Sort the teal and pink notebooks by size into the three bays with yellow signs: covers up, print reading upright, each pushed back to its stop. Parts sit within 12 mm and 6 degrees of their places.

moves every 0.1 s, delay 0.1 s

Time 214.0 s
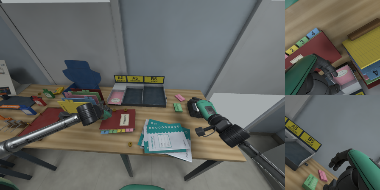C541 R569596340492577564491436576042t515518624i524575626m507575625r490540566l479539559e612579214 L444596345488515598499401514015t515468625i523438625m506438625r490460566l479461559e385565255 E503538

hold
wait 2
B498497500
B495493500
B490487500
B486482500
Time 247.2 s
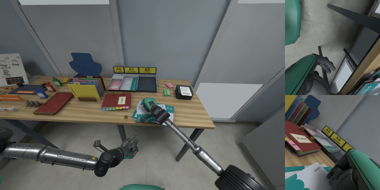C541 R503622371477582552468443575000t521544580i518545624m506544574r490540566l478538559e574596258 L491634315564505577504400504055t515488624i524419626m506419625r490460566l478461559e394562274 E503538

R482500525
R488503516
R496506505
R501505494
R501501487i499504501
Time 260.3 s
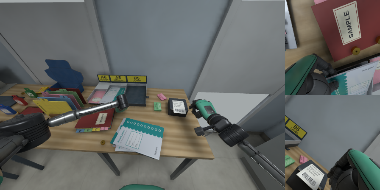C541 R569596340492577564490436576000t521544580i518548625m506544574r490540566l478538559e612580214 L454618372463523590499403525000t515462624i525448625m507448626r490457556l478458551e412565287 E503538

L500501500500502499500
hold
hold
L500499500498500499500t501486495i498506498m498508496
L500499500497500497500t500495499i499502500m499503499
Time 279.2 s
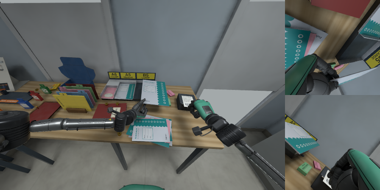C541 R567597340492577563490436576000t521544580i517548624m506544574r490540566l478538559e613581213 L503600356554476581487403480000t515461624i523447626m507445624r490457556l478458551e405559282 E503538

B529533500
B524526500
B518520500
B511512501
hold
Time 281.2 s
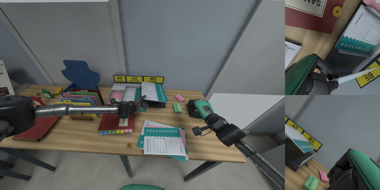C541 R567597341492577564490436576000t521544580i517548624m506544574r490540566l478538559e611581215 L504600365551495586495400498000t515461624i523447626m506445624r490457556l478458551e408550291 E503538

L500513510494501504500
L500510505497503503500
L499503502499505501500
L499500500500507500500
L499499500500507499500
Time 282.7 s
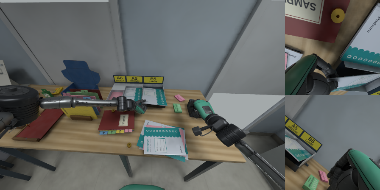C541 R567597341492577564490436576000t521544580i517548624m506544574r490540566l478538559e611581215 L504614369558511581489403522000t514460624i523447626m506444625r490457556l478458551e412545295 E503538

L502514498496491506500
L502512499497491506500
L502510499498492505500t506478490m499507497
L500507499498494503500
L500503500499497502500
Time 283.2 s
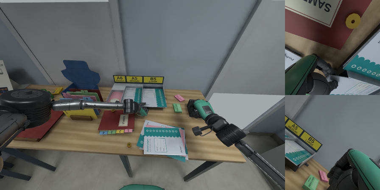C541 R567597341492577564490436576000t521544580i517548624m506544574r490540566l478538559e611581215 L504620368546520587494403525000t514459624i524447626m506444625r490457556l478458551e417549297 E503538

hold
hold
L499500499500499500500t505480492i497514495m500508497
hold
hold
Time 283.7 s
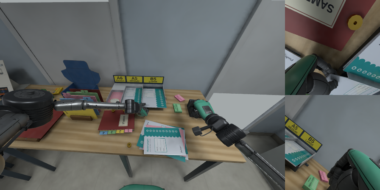C541 R567597341492577564490436576000t521544580i517548624m506544574r490540566l478538559e611581215 L504621368544521588494404526000t515459624i524446626m506443625r490457556l478458551e418549297 E503538

L500499500499501503500t504484494i497511496m499507497
L500498500497502506500t501495498i499503499m500502499
L501498501495502510500t500501500i500499500m500499500
L500498501493502513500i500499500m500498500
L499497499492501513500t500501500i500499500m500498500
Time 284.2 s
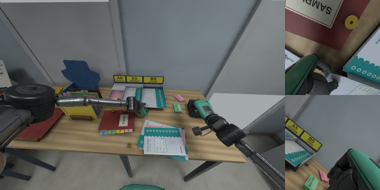C541 R567597341492577564490436576000t521544580i517548624m506544574r490540566l478538559e611581215 L504621368543530585505405531002t515460624i525444627m506442625r490457556l478458551e421546299 E503538

L495497496491498512500t500502500i499498500m500498500
L489497492491492509500t500506500i499493499m500495500r500501501l500501501
L485497489490487506500t500507500i500492498m500496500r500501502l501503503
L482497487490485504500t500505500i500493498m500499500r500502506l500501504
L482498488490485503500i500498499r500501504l501502504
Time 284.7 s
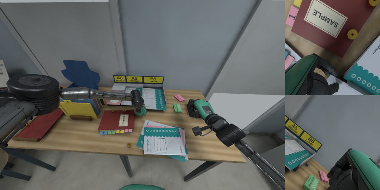C541 R567597341492577564490436576000t521544580i517548624m506544574r490540566l478538559e611581215 L498620364525551582514414549016t514467624i524436625m506436626r490459559l478460553e426540301 E503538

L485499490492487502500i500502500r500502504l501501505
L489499493494490502500m500502499r500502503
L495499496r500501503l500499503
Li500501500l500500502
Lr500499502
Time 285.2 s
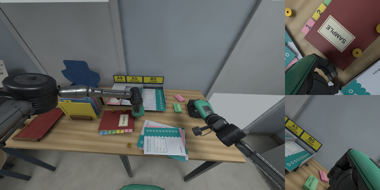C541 R567597341492577564490436576000t521544580i517548624m506544574r490540566l478538559e611581215 L493620361512559580509419558015t515468624i524438625m506439625r490461564l478461559e425539301 E503538

hold
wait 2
L499500500
L499500501
hold
hold
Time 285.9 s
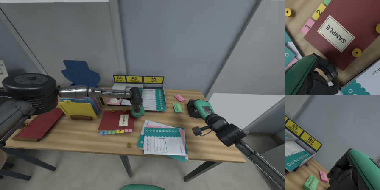C541 R567597341492577564490436576000t521544580i517548624m506544574r490540566l478538559e611581215 L492620361512559580509419558014t515468624i524438625m506439625r490460566l478461559e425539301 E503538

hold
L504499499498500500500
L509498498496500501500
L516497496492500501500
L521497495490500502500
L524497495489500502500
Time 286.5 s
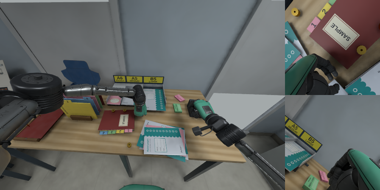C541 R567597341492577564490436576000t521544580i517548624m506544574r490540566l478538559e611581215 L498620359511567574510425566014t515468624i524438625m506439625r490460566l478461559e431540303 E503538

L524499495489500501500e530501505
L520503498493500500500e525503503
L515507502497500500500
L508506509
L503503517
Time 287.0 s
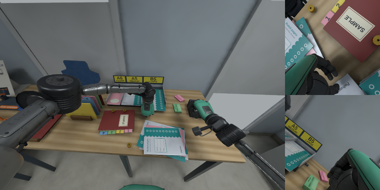C541 R567597341492577564490436576000t521544580i517548624m506544574r490540566l478538559e611581215 L507622359510574566511433574014t515468624i524438625m506439625r490460566l478461560e441542304 E503538

L501500522
L501500522
L502499522500500500500
L501500520
L500499513
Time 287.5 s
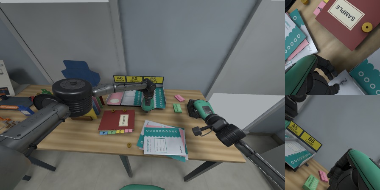C541 R567597341492577564490436576000t521544580i517548624m506544574r490540566l478538559e611581215 L508622370510575566510433574015t515468624i524438625m506439625r490460566l478461560e450545304 E503538

L500497503
L499482490501500500500
L498467480502500500500e472475504
L495464475506500499500
L492472474510501499500
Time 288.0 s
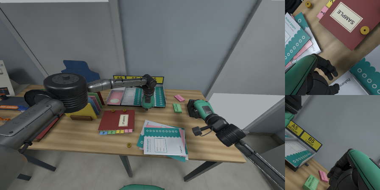C541 R567597341492577564490436576000t521544580i517548624m506544574r490540566l478538559e611581215 L508613367510573568510432572014t515468624i524438625m506439625r490460566l478461560e447540304 E503538

L490481476514502498500
L489487478516502497500
L489491478517502496500
L489491478518502496500
L489490478518502497500
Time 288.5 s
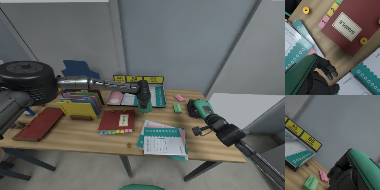C541 R567597341492577564490436576000t521544580i517548624m506544574r490540566l478538559e611581215 L503604355516551584509414551014t515468624i524438625m506439625r490460566l478461560e428531302 E503538

L489490479518502497500
L489490480519502496500
L490491480518502496500e483501493
L492493484514502497500e488500495
L494494489511501498500
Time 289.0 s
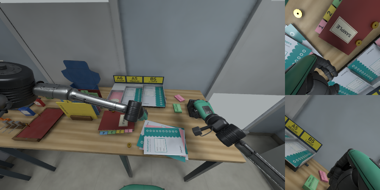C541 R567597341492577564490436576000t521544580i517548624m506544574r490540566l478538559e611581215 L497598344522519596504402519014t515468624i524438625m506439625r490460566l478461560e416530298 E503538

L497497494
L499498498502500500500
hold
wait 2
B498498500
B494494500
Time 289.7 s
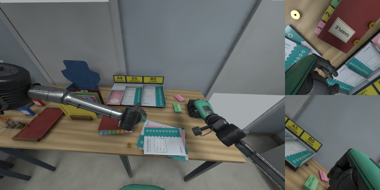C541 R567597341492577564490436576000t521544580i517548624m506544574r490540566l478538559e611581215 L496597343522514596503401514014t515468624i524438625m506439625r490460566l478461560e415530297 E503538

B490488500
B485483500
B481479500
B478475500
B475471500
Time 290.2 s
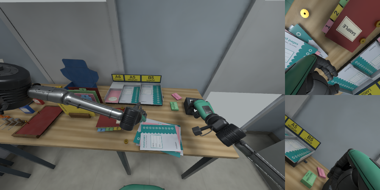C541 R567597340492577563490436576000t521544580i517548624m506544574r490540566l478538559e611581215 L496597343522514596503401514014t515468624i524438625m506439625r490460566l478461560e415530297 E503538

B472468500
B470466500
B468464500
B466462500
B465461500
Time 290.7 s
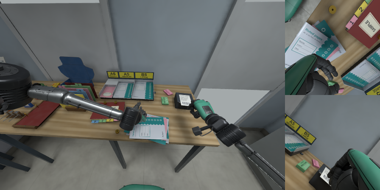C541 R567597341492577563490436576000t521544580i517548624m506544574r490540566l478538559e611581215 L496597343522514596503401514014t515468624i524438625m506439625r490460566l478461560e415530297 E503538

B466461499
B466462499
B467463500
B469464500
B471466500
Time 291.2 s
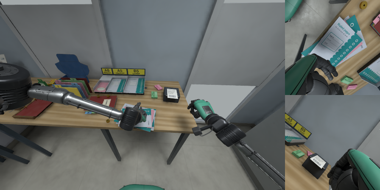C541 R567597341492577564490436576000t521544580i517548624m506544574r490540566l478538559e611581215 L496597343522514596503401514014t515468624i524438625m506439625r490460566l478461560e414530298 E503538

B473470500
B476474500
B480477500
B484481500
B488486500
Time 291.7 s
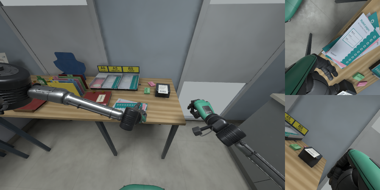C541 R567596341492577564490436576000t521544580i517548624m506544574r490540566l478538559e610581216 L496597343522514597503401513014t515468624i524438625m506439625r490460566l478461560e414530298 E503538

B492491500
hold
hold
hold
hold
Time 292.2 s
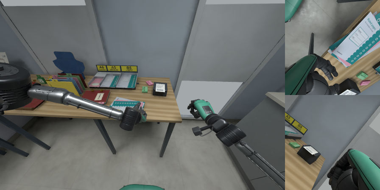C541 R567597341492577564490436576000t521544580i517548624m506544574r490540566l478538559e611581215 L496597343522514596503401514014t515468624i524438625m506439625r490460566l478461560e415530298 E503538

hold
hold
Le498506499
Le492520496
Le489531493
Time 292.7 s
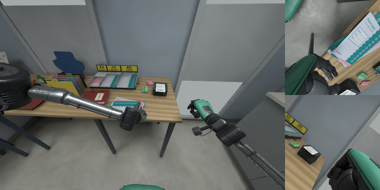C541 R567597341492577564490436576000t521544580i517548624m506544574r490540566l478538559e611581215 L496597343522514596503401514014t515468624i524438625m506439625r490460566l478461560e414531298 E503538

Le488537490
Le490537489
Le492536488
Le495535487
L500499500e497535485
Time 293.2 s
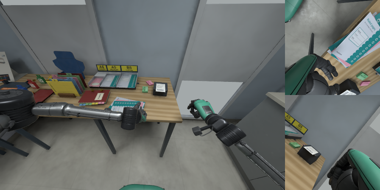C541 R567596341492577563490436576000t521544580i517548624m506544574r490540566l478538559e611581215 L497597343522515596503401514014t515468624i524438625m506439625r490460566l478461560e409548293 E503538

Le498535484
Le500534484
L500500500e502533483
L500499500e505533482
Le507533480
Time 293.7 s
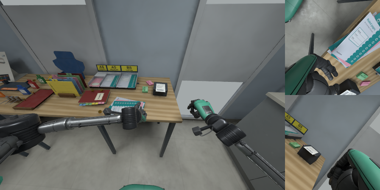C541 R567597341492577563490436576000t521544580i517548624m506544574r490540566l478538559e611581215 L497597343522515596503401514014t515468624i524438625m506439625r490460566l478461560e409566285 E503538

Le508531480
Le507520486
L500500500
hold
hold
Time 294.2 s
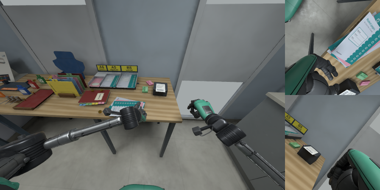C541 R567597341492577564490436576000t521544580i517548624m506544574r490540566l478538559e611581215 L496597343522514596503401514014t515468624i524438625m506439625r490460566l478461560e412578277 E503538

hold
R493501503500499500500 L500504495501497500500t500504500i500496500m500496500
R484504507500498500500 L500509490501493500500t500510500i500491500m500490500
R472507513499496500500 L499516483501487500500t500514500i500486500m500485500
R462510518498495499500 L499521478502483500500t500516500i500484500m500484500
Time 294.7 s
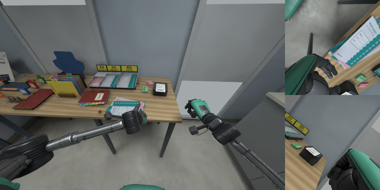C541 R562598343491577563489436576000t521544580i517548624m506544574r490540566l478538559e610582217 L496599340516513598502401513028t515474624i524432625m506432625r490460566l478461560e413580276 E503538

R457511520498494499500 L499525474502480501500
R455511520499494500500 L499526474502480501500
R455511520499494500500 L500526474502480500500
R454511521499494500500 L499527476502480500500
R454511521499494500500 L499530481502480500500
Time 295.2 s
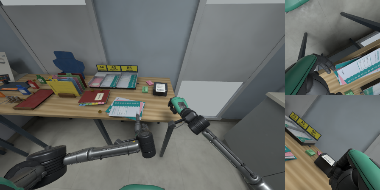C541 R540604353485579560480438576000t521544580i517548624m506544574r490540566l478538559e600591233 L494612327481510598499400510054t514488624i524418625m506419625r490460566l478461560e424590272 E503538

R455512521499494500500 L499534487502481500500
R455512521499494499500 L499539493502481500500
R455511521498494499500e475502532 L498541498502481501500
R455511521498494500500e475499532 L498536500502484501500
R456512521499494500500 L499526500501489500500
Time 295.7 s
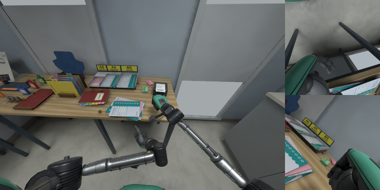C541 R516610364480580556472441575000t521544580i517548624m506544574r490540566l478538559e585596250 L492631322449505586498400505055t514488624i524418625m506419625r490460566l478461560e438597266 E503538

R455512521499494500500 L500514501500495499500
R455512521499494500500 L500505500
R457513520499494500500
R460515518499495500500 L499499500500500500500
R465519516
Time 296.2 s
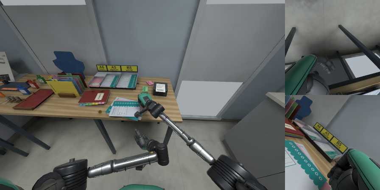C541 R493616374475582552463442573000t521544580i517548624m506544574r490540566l478538559e570593265 L492636322443505582497400504055t514488624i524418625m506418625r490460566l478461560e443598264 E503538

R471522513
R483519507
R494514502500500500500
R501510500
R501507499
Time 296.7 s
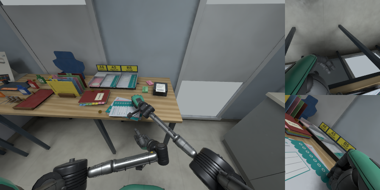C541 R483625379474582551462443573000t521544580i517548625m506544574r490540566l478538559e556592269 L492636322443505582497400504055t514488624i524418625m506418625r490460566l478461560e443598264 E503538

hold
hold
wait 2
Ri500498499
R502502501
R503497504i501497499 L500500500
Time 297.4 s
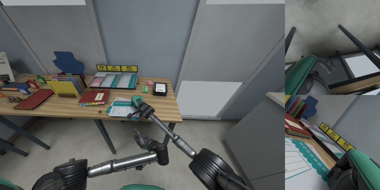C541 R482625379474581552462442572000t521544580i517549625m506544574r490540566l478538559e555592269 L492636322443505582497400504055t514488624i524418625m506418625r490460566l478461560e443598264 E503538

R508495509i501496499
R514495517i500498500
R518496523i500501500
R521499526
R517502520
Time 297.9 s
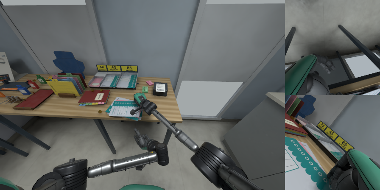C541 R487624385474582551462443573000t521544580i518546624m506544574r490540566l478538559e558588274 L492636322443505582497400504055t514488624i524418625m506418625r490460566l478461560e443598264 E503538

R509505510i499502501
R502506499i499502501
R499503490
R500501483
R503499480
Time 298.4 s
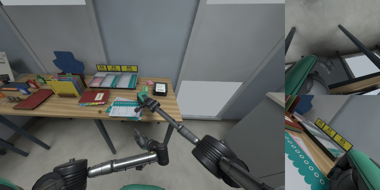C541 R492626389474582551462443573000t521544580i517547624m506544574r490540566l478538559e559585277 L492636322443505582497400504055t514488624i524418625m506418625r490460566l478461560e443598264 E503538

R505500478
R506500477i500501500
R504500476
R503500477
R502500480
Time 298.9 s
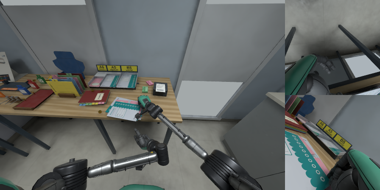C541 R494626377474582551462442573000t521544580i518546624m506544574r490540566l478538559e566593267 L492636322443505582497400504055t514488624i524418625m506418625r490460566l478461560e443598264 E503538

R502500485
R501500490
Ri500502501
hold
hold
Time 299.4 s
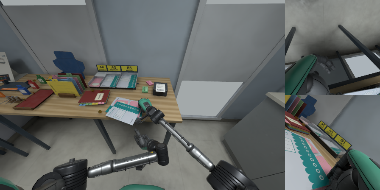C541 R495626371474582551462442573000t521544580i518546624m506544574r490540566l478538559e568596261 L492636322443505582497400504055t514488624i524418625m506418625r490460566l478461560e443598264 E503538

hold
R501492500e508496504 L500495503500499500500t501496500i500503500m500502500
R506482499e514494505 L501490507500498500500t501494500i500505500m500505500
R518472498 L500483512500497500500i500505500
R531469496500501501500 L498481516500497500500t500496500i500505500m500504500
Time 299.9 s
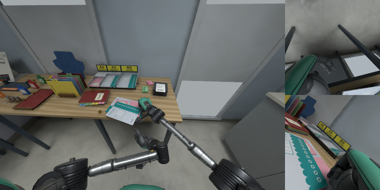C541 R496622370474582551462442573000t521544580i518547624m506544574r490540566l478538559e571595262 L492634323442505581497400504049t515485624i524421625m506421625r490460566l478461560e443597265 E503538

R541473490500503501500 L493486519500498500500t500496500i500505500m500504500
R545480484501505500500 L489494520i500505500m500504500
R546485479502507500500 L486499520t500497500i500504500m500504500
R547487478502508501500 L485500519t500496500i500504500m500504500
R548488477501508501500 L486501517i500504500m500504500
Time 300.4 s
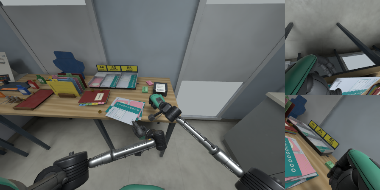C541 R516610364477581554467441574000t521544580i518548624m506544574r490540566l478538559e588593254 L488629333439505579497400504036t515479624i524429625m506427625r490460566l478461560e442595269 E503538

R548487478502507500500 L488501516t500496500i500504500m500504500
R548488478502507500500 L493500510t499496500i500504500m500504500
R548488478502508501500 L497500503t499496500i500504500m500504500
R548488478502508501500e524486465 Lt500496500i500504500m500504500
R548488478502508500500 Lt500496500i500504500m500504500
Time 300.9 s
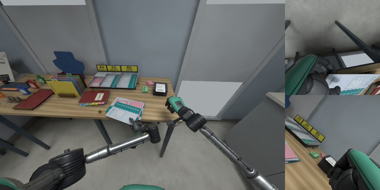C541 R541603353483579559478438576000t521544580i518548624m506544574r490540566l478538559e602589235 L483630339439505579497400504024t515473624i524435625m506434625r490460566l478461560e439594271 E503538

R548488478501508500500 Lt500496500i500505500m500504500
R547488479501508500500 Lt500496500i500505500m500504500
R539490482501507500500 Lt500496500i500505500m500504500
R528493487501505500500 Lt500496500i500505500m500504500
R515497494501503500500 Lt500496500i499500500m500504500
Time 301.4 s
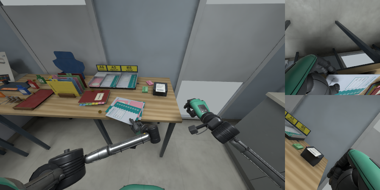C541 R564597342491577563488436576000t521544580i518548624m506544574r490540566l478538559e612580218 L483630339439505579497400504012t515467624i524442626m506440625r490460566l478461560e439594271 E503538

R506499498 Lt500496500m500504500
Lt500496500i500498500m500505500
Lt500495500m500499500
Lt500495500m500498500
Lt500496498i500503499m500504498
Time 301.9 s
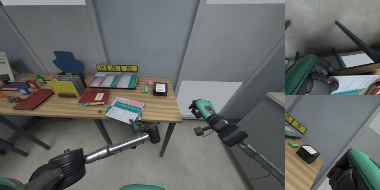C541 R569596340492577564490436576000t521544580i518548624m506544574r490540566l478538559e612579215 L483630339439505579497400504004t515461625i524441626m506443626r490460566l478461560e439594271 E503538

Lt501490496i499507498m500509497r500499498l500499498
Lt502484492i498510496m499512495r500500497l501500497
Lt502482492i498508497r500500497l501499497
R500500500 Lr500500497l501499497
L500499500r500500497
